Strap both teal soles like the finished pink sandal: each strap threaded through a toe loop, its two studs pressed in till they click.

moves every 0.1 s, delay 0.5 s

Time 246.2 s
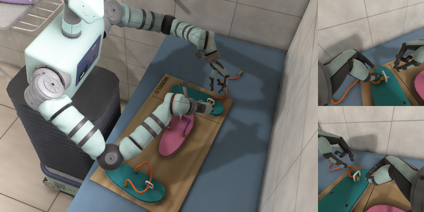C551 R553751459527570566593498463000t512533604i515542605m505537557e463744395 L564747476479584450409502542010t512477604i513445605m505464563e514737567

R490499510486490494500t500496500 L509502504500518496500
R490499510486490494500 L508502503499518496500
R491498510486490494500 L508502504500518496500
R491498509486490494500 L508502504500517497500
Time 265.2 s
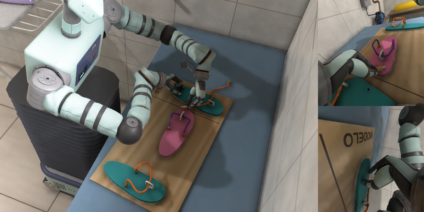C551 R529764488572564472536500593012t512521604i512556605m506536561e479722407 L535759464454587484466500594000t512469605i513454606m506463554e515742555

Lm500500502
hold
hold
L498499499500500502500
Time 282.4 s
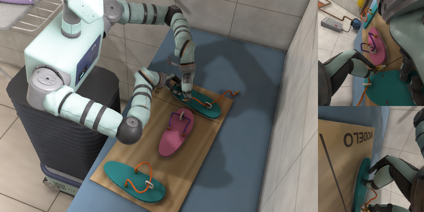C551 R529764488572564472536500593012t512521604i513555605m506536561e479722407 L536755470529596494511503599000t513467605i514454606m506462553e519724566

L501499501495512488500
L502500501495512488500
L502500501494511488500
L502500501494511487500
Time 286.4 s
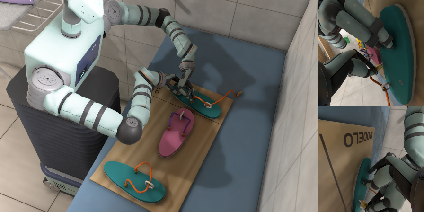C551 R529764488572564472536500593012t512521604i513555605m506536561e479722407 L540757472557555439573500568000t513467605i513454606m506462553e507738581

Lt500490497i501510497m500501503
Lm500500503
Li502510496m500500503
Lt501488496
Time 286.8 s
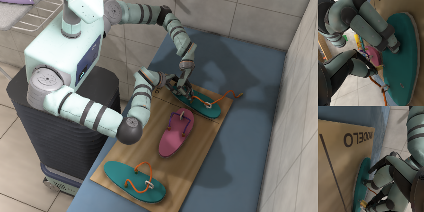C551 R529764488572564472536500593012t512521604i513556605m506536561e479722407 L539757472555561443572500570000t513467605i514454606m506462553e509734580

L499500500501500501500m500500502
L498500501502500502500
L498500501503500502500t501490497
L498500501504500504500
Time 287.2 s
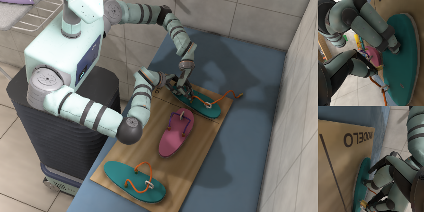C551 R529764488572564472536500593012t512521604i513556605m506536561e479722407 L539757473555561443572500570000t513468606i514454606m506463556e509734581

L498500502506500506500
L499500501508500507500
L499500500509500508500
L499500499509501508500i502513496
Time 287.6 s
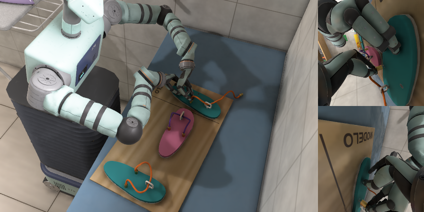C551 R529764488572564472536500593012t512521604i513556605m506536561e479722407 L538757473554563444572500570000t513466605i513453606m506463558e509734580

L500500499509501508500
L500500499509500508500
L500500499509500508500
L500501499509500508500
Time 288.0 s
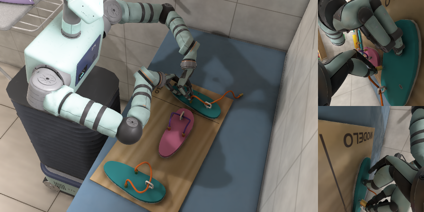C551 R529764488572564472536500593012t512521604i513556605m506536561e479722407 L538757473548572450572500570000t513465605i513452606m506463558e512730579

L500501499508500508500
L500501499508500508500
L500501499508500507500
L500502500506500505500
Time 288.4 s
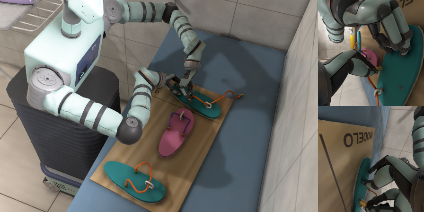C551 R529764488572564472536500593012t512521604i512556605m506536561e479722407 L538757473539583459572500569000t514466605i513452607m506463558e516726574

L500502500504500503500
hold
L499502501502500501500
hold
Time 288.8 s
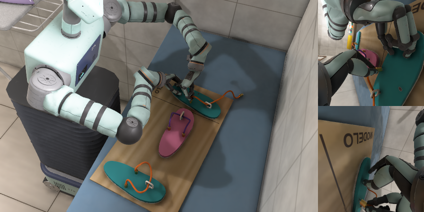C551 R529764488572564472536500593012t512521604i512556605m506536561e479722407 L539757472529591469572501569000t515466605i513452607m506463558e519722569

hold
hold
L498503502
hold
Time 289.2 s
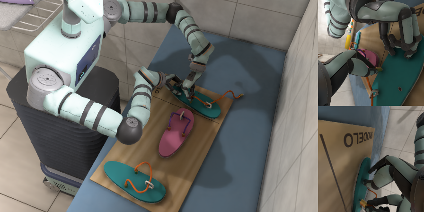C551 R529764488572564472536500593012t512521604i512556605m506536561e479722407 L539757472525593473572501570000t515466605i513452607m506463558e521720566

L499504503
L499505503
L499506502
L499506501
L499505501
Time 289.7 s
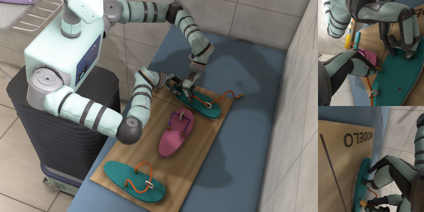C551 R529764488572564472536500593012t512521604i512556605m506536561e479722407 L539757473525593474572501570000t515465605i513452607m506463558e521720566

hold
hold
L500506501
L500508501
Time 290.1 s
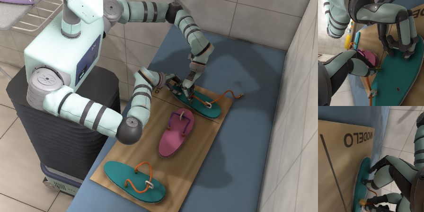C551 R529764488572564472536500593012t512521604i512556605m506536561e479722407 L539757473525593473572501570000t515466605i513452607m506463558e520720566

L500508501
L500509501
hold
L501509501
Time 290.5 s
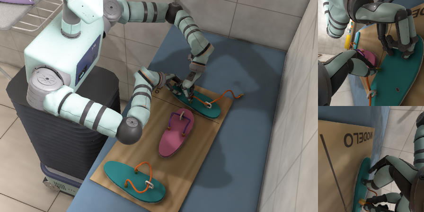C551 R529764488572564472536500593012t512521604i512556605m506536561e479722407 L539758473525593473572501570000t515466605i513452607m506463558e520721566

hold
hold
L501508500
L500506500
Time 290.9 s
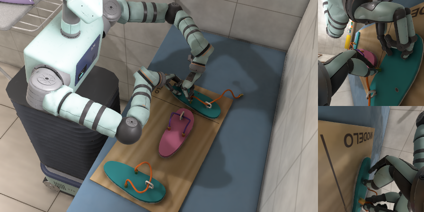C551 R529764488572564472536500593012t512521604i512556605m506536561e479722407 L538758473525593473572501570000t515466605i513452607m506463558e520721566

L500504500
L500501500
L500498500
L499495499m500500501
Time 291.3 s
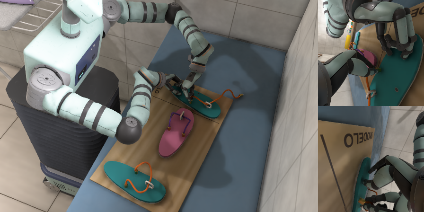C551 R529764488572564472536500593012t512521604i512556605m506536561e479722407 L539758473525593473572501570000t516466605i513452607m506463558e520721566

L499494499
hold
L498495500
hold
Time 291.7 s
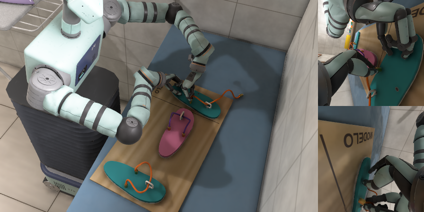C551 R529764488572564472536500593012t512521604i512556605m506536561e479723407 L539758473525593474572501570000t516466605i513452607m506463558e520721566

hold
hold
L498498499t498492497i502511496
L498499499t497500499i501503499m500501501
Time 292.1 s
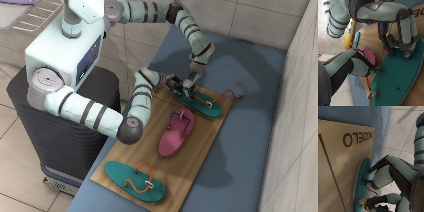C551 R529763488572564472536500593012t511521604i512556605m506536561e479722407 L539757473525593474572500570000t516466605i513452607m506463559e521720566

L499500500t497508499i500495499m500501503
Lt496510499i499492499
L498495500t497509499i499492499
L497491500
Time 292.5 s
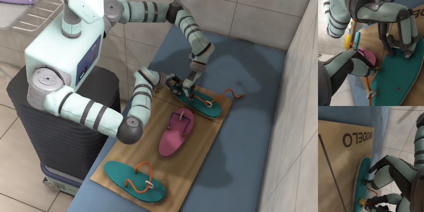C551 R529763488572564472536500593012t511522604i512557605m506536561e479722407 L539757473525593474572500570000t516466605i513452607m506463559e521720566

L496483501t500502500i500498500
L495476502500499500500
L499476503500496501500t500499500
L505479503500492502500
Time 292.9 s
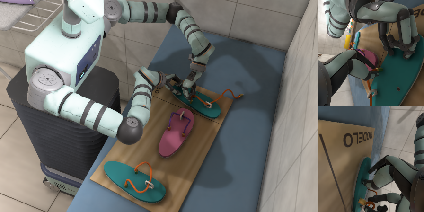C551 R529763488572564472536500593012t512521604i512556605m506536561e479722407 L539757473525593474572500570006t513474605i513448605m506464562e521720566

L514486504501487502500
L520493504501484502500
L522497503500482503500
L523498504500482503500
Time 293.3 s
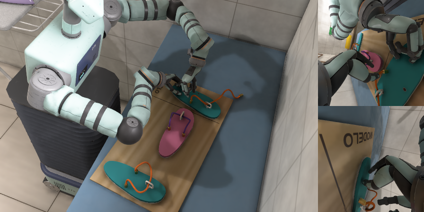C551 R529764488572564472536500593012t512521604i512557605m506536561e479722407 L537749474525593474571500571011t513478604i513444605m506464562e521716567

L522498504501482502500
L522498504501482502500
L522498503501482503500
L523498503500482503500
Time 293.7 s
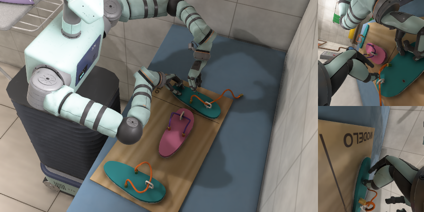C551 R529764488572564472536500593012t512521604i512557605m506536561e479722407 L544744476526595481555502584010t513477604i513444605m506464562e521712569

L522498504500482502500e502492496
L522497504501482502500
L522498504501482502500
L522498503501482502500
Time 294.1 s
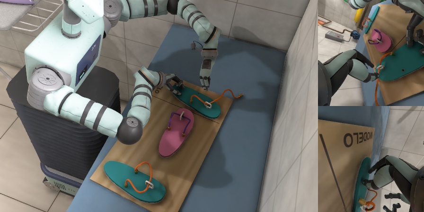C551 R529764488572564472536500593012t512521604i512557605m506536561e479722407 L555744478526596489529503596010t513477604i513444605m506464562e521710569

L523497503501482502500
L523498504501482503500
L523499504500482503500
L524501505500482502500
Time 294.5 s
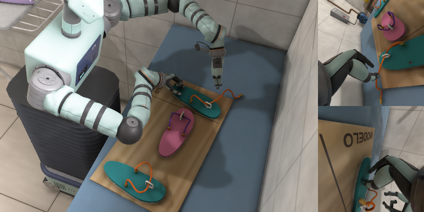C551 R529764488572564472536500593012t512521604i512557605m506536561e479722407 L566743480523597497501503600010t513477604i513444605m506464562e521706568

L528505506500483503500
L530511507499484503500
L525518506499488502500
L518524505499493502500
